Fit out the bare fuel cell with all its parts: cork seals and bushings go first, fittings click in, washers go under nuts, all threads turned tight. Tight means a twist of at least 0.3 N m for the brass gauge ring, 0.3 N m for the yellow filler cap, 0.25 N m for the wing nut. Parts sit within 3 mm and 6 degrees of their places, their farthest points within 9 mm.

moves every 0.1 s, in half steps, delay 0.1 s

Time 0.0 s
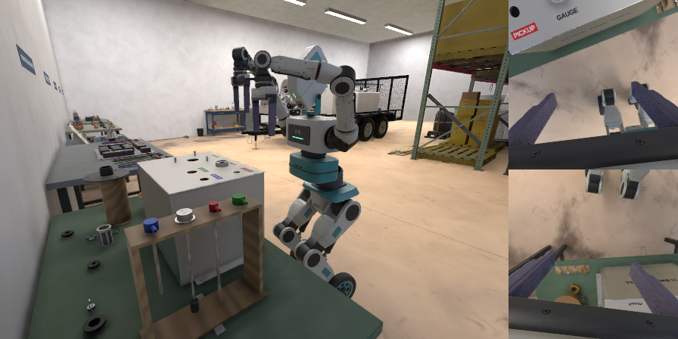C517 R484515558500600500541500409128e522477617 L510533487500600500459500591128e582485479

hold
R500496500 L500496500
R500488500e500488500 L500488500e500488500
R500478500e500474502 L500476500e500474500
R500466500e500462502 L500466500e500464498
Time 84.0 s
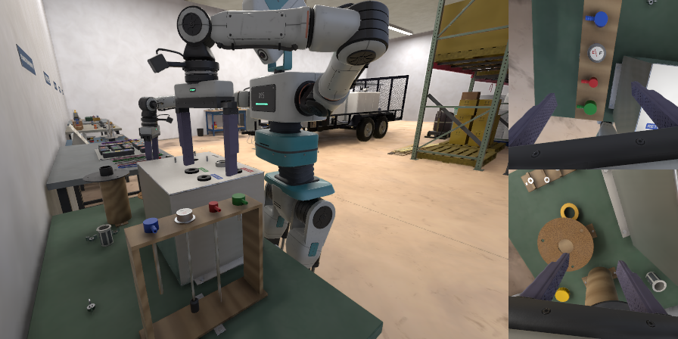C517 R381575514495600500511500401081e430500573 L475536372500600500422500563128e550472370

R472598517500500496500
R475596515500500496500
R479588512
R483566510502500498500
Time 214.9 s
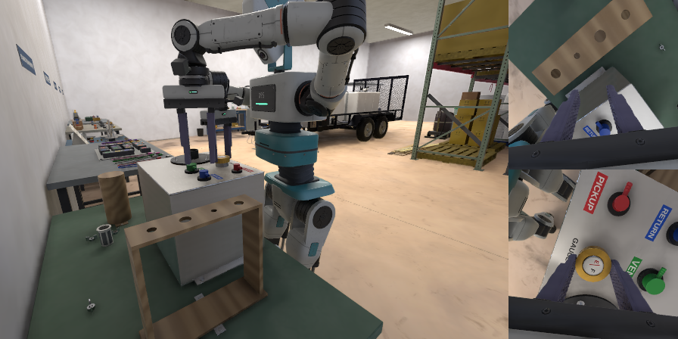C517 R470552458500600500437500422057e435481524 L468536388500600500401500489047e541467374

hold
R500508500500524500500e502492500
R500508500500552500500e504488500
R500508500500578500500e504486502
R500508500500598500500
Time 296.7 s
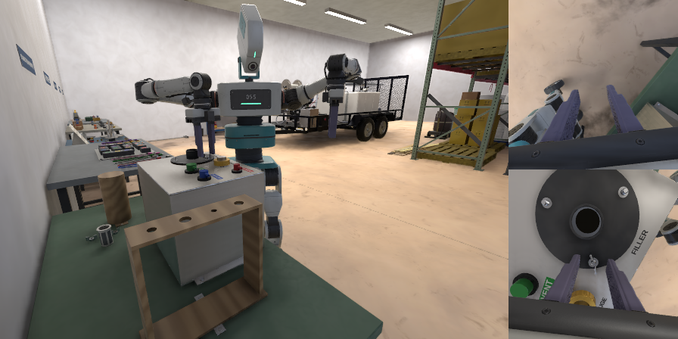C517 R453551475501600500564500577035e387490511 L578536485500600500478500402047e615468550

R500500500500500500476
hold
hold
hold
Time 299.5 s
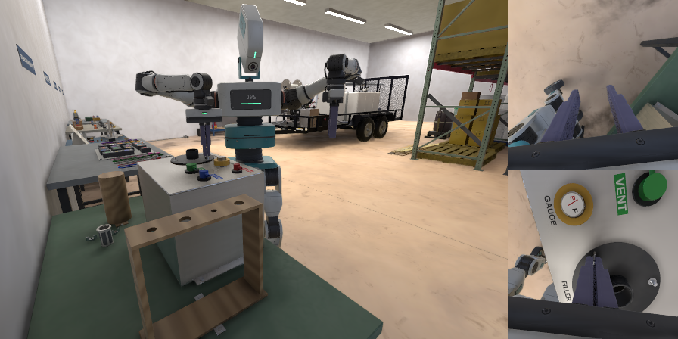C517 R453551475500600501401500488002e389481512 L578536485500600500478500402047e615468550

R500500500500610500500
R500500500500610500500
R500500500500608500500
R500500500500604500500e502486504
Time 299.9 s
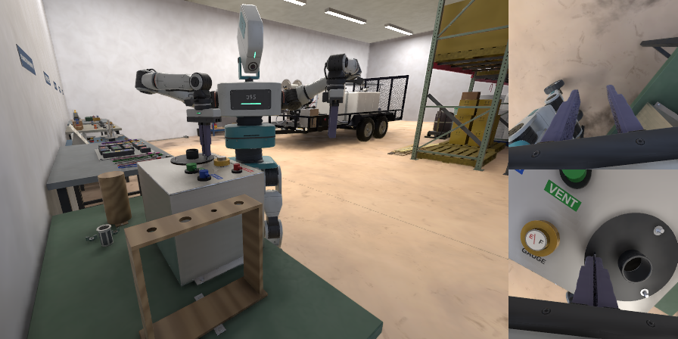C517 R453551475500600500424500565002e389480513 L578536485500600500478500402047e615468550

R500500500500588500500
R500500500500566500500
R500500500500536500500
hold
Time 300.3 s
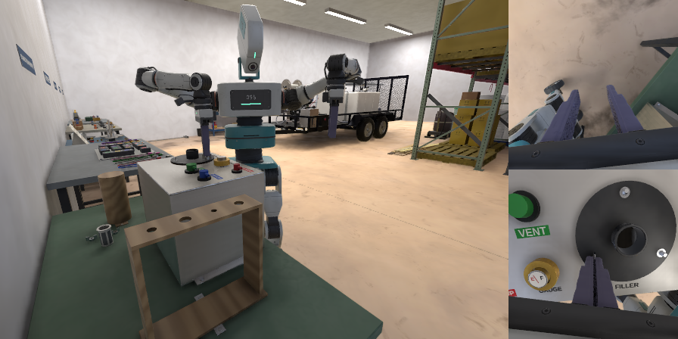C517 R453551475501600500472500596002e389478513 L578536485500600500478500402047e615468550

hold
R500500500500516500500
R500500500500534500500
R500500500500550500500
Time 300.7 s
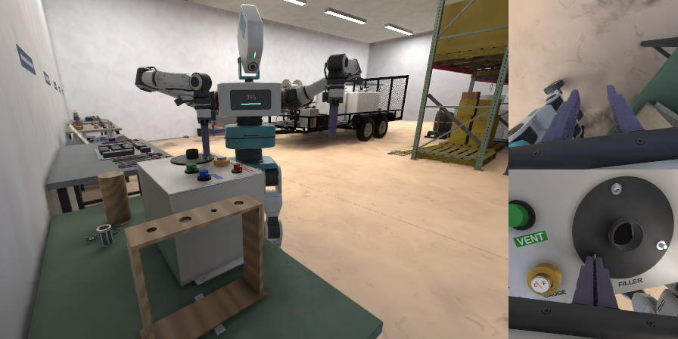C517 R453551475501600500482500598002e389477514 L578536485500600500478500402047e615468550

R500500500500558500500
R500500500500552500500
R500500500500540500500
R500500500500522500500
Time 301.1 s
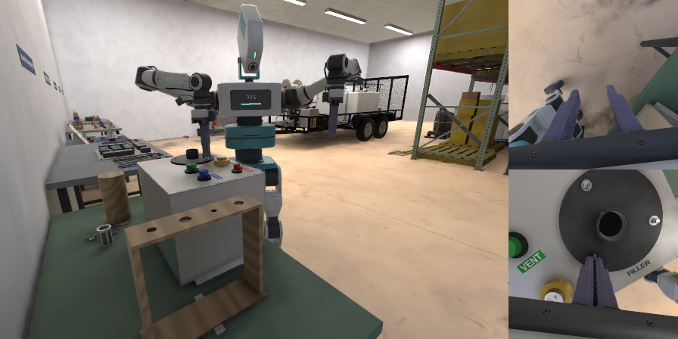C517 R453551475500600500520500598002e389477514 L578536485500600500478500402047e615468550

R500500500500508500500
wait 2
R500500500500500500540
R500500500500500500540
R500500500500500500540
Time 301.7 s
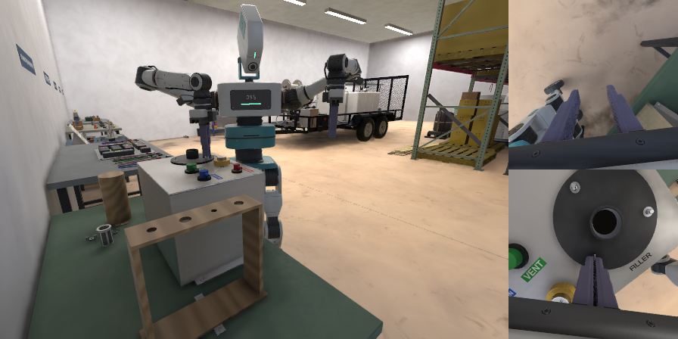C517 R453551475500600500527500596002e389477514 L578536485500600500478500402047e615468550

R500500500500500500540
R500500500500500500540
R500500500500500500526
hold
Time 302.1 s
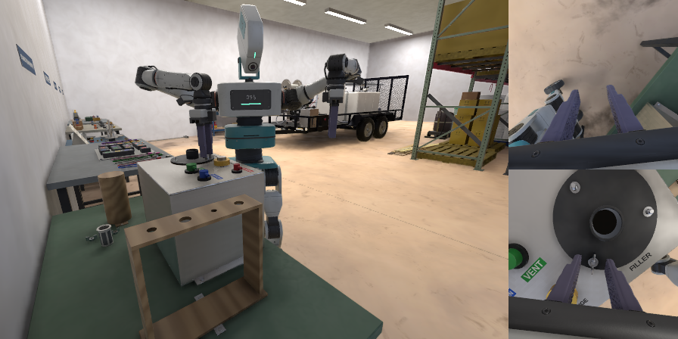C517 R453551475500600500527500596042e389477514 L578536485500600500478500402047e615468550

hold
R500500500500486500500
R500500500500464500500e502496500
R500500500500438500500
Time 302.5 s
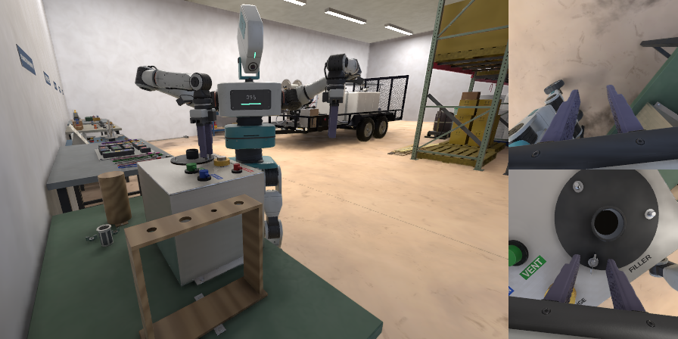C517 R453551475500600500515500599045e389476514 L578536485500600500478500402047e615468550

R500498500500416500500
R500500500500402500500
R500502500500398500500
R500500500500396500500
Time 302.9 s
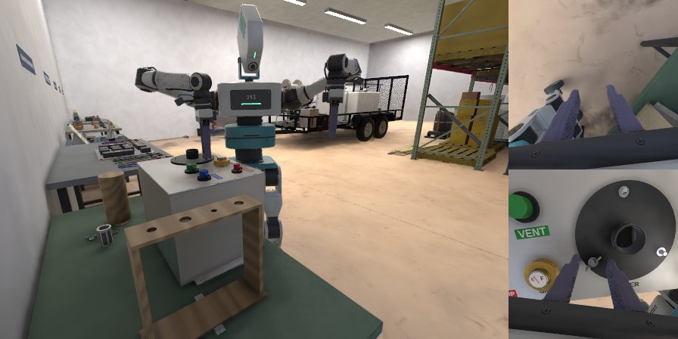C517 R453551475500600500448500585045e389479513 L578536485500600500478500402047e615468550

R500500500500396500500e500506498
R500500500500396500500
R500500500500398500500
R498500500500398500500
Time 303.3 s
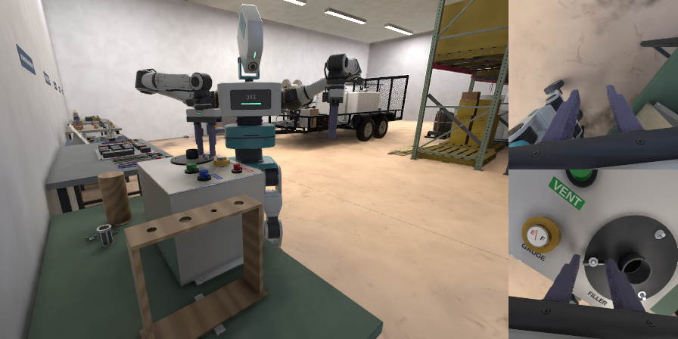C517 R453551475500600501403500524045e389481512 L578536485500600500478500402047e615468550

R500500500498396500500
R500500500500396500500e498504500
R500500500500398500500
R500500500500398500500
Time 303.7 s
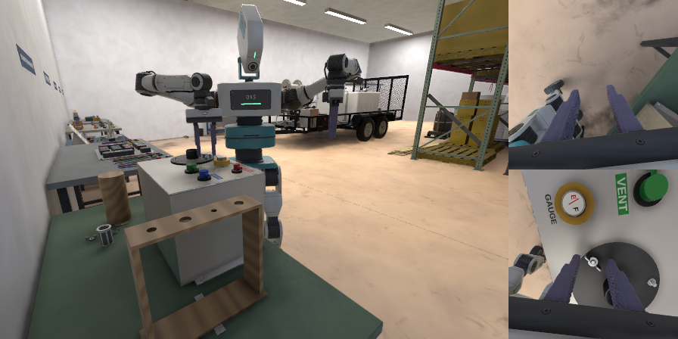C517 R453551475500600500414500450045e388483512 L578536485500600500478500402047e615468550

R500500500500396500500
R500500500500396500500e498504500
R500500500500398500500
R500500500500398500500
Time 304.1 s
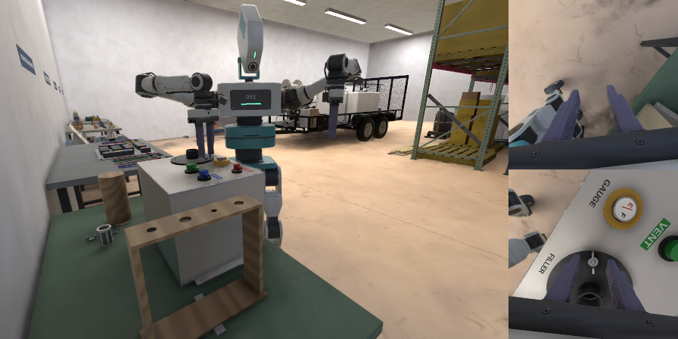C517 R453551475500600500474500404045e388484512 L578536485500600500478500402047e615468550

R500500500500396500500
R500500500500396500500
R500500500500398500500e500500500
R500500500500398500500
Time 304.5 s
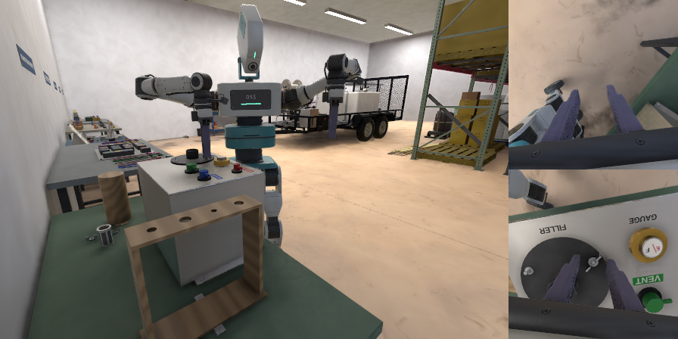C517 R453551475500600499549500413045e388486512 L578536485500600500478500402047e615468550

R500500500500396500500
R500500500500396500500
R500500500500396502500
R500500500500398502500
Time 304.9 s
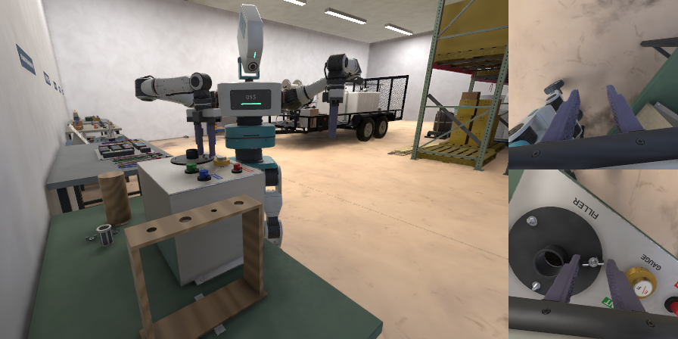C517 R453551475500600499596500472045e387488511 L578536485500600500478500402047e615468550

R502500500500398500500e498504500
R500500500500396500500
R500500500500396500500
R500500500500408500500e500502500
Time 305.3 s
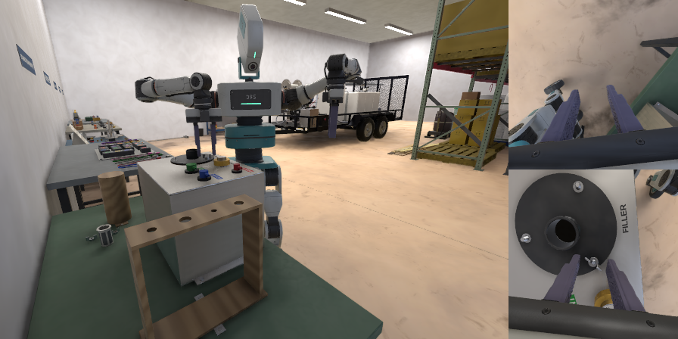C517 R453551475500600500588500547045e387489511 L578536485500600500478500402047e615468550

R500500500500426500500
R500500500500452500500
R500500500500478500500
hold
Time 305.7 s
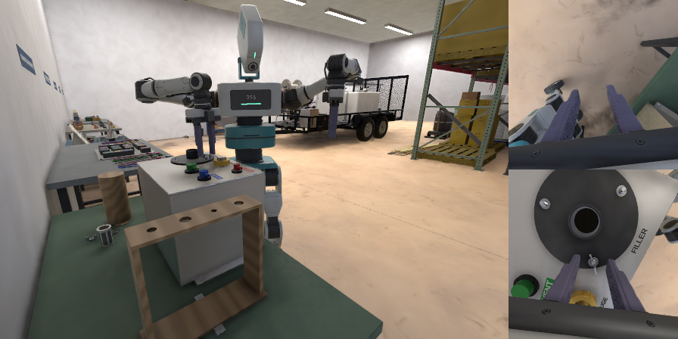C517 R453551475501600500564500577045e387490511 L578536485500600500478500402047e615468550

hold
R500502500500502500460
R500500500500502500460
R500500500500500500460
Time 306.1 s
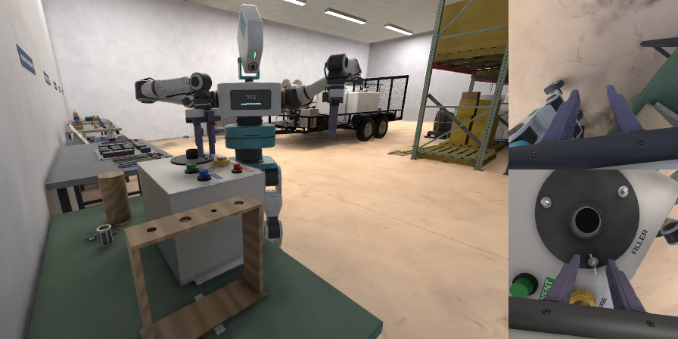C517 R453551475501600500564500577045e387490511 L578536485500600500478500402047e615468550

hold
R500500500500500500469
hold
hold
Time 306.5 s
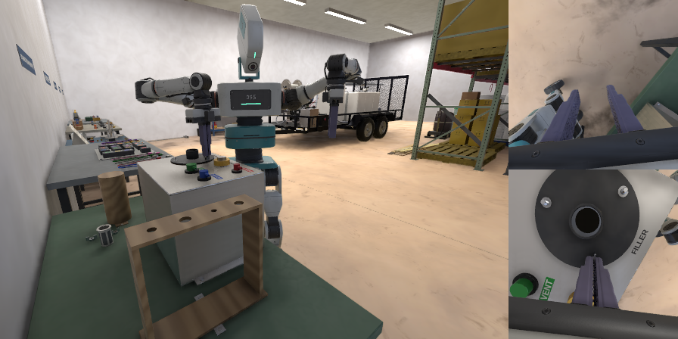C517 R453551475501600500564500577003e387490511 L578536485500600500478500402047e615468550

hold
hold
hold
R500500500500510500500
R500500500500530500500
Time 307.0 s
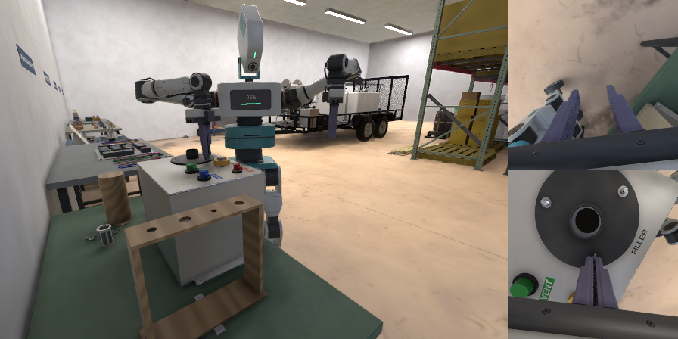C517 R453551475501600500565500576002e387490511 L578536485500600500478500402047e615468550

R500500500500552500500
R500500500500572500500
R500500500500584500500e504488500
R500500500500588500500
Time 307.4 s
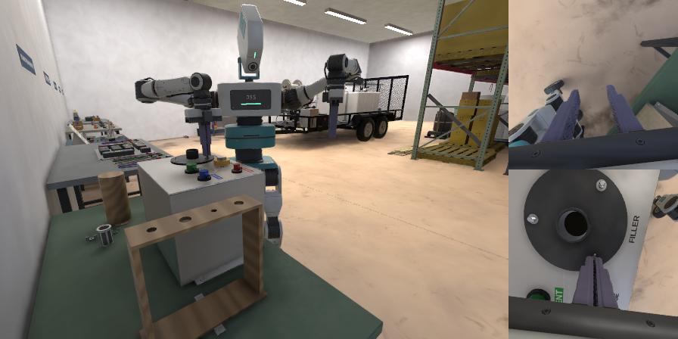C517 R453551475500600499591500542002e387489511 L578536485500600500478500402047e615468550

R500500500500578500500
R500500500500562500500
R500500500500542500500
hold
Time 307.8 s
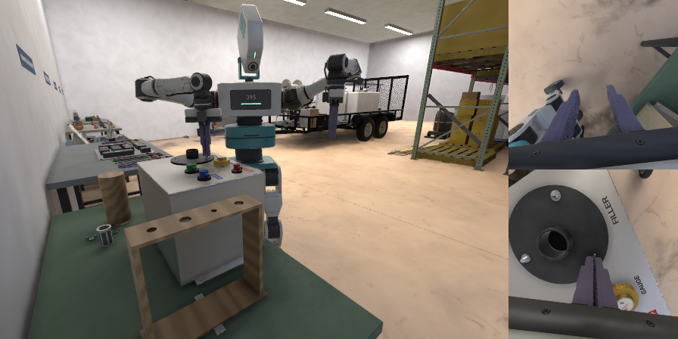C517 R453551475500600499599500490002e388488511 L578536485500600500478500402047e615468550

R500500500500504500500
hold
hold
R500500500500522500500
